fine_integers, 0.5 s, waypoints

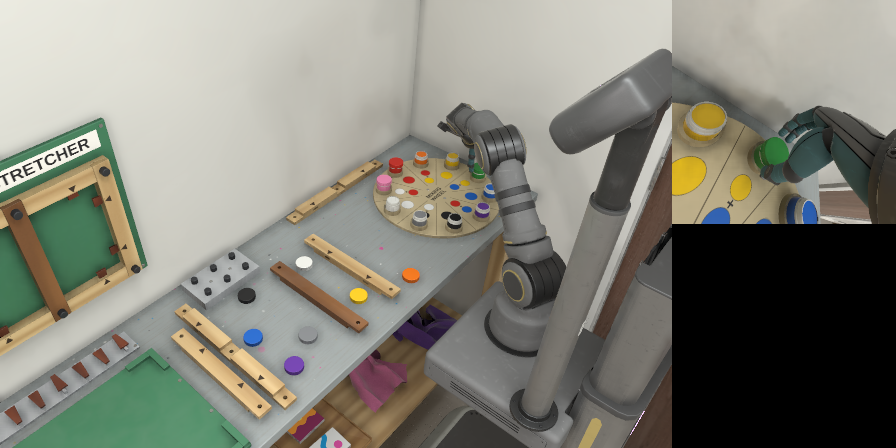R 418 -393 45, 0 0 -100, -27 -96 0, 47, tips 13 9 105, 18 69 106, 3 69 105. Base. Camera -224 878 1019, 52 -55 -65, -74 -68 -1
41830,-39326,4460,31109,-4198,2,4723,1270,889,10461,1797,6879,10557,298,6865,10498,0,0,0

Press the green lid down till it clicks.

42441,-37203,5861,31109,-4198,1,4715,1270,915,10462,1793,6903,10557,302,6875,10494,-10,-6,1
